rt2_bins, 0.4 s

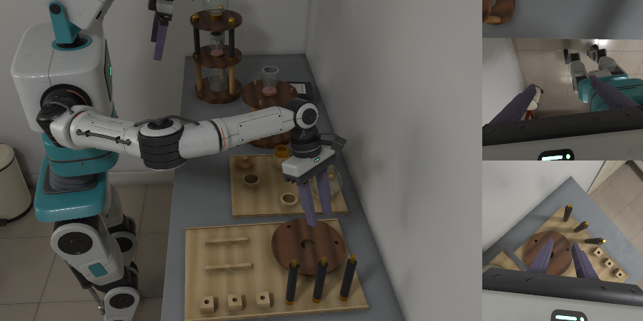R 606 -470 214, 17 -29 -94, -86 -51 0, 44. L 285 249 345, -26 0 -96, 0 -100 0, 128. Base. Camera 264 -1164 984, 17 76 -63, 98 -21 0

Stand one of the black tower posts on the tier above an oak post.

0 128 129 128 128 128 128 168 128 128 128 128 128 128 0 128 128 98
